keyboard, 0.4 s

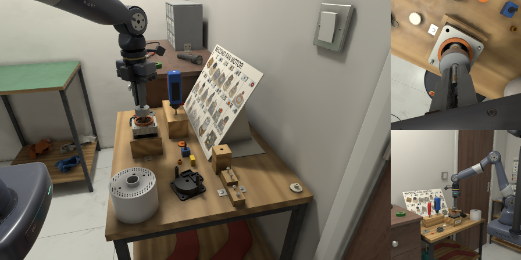R -168 295 689, 0 100 0, 85 0 -53, 8. Base. Camera 468, -1 50 87, 100 1 0

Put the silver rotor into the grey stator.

> f10 x7
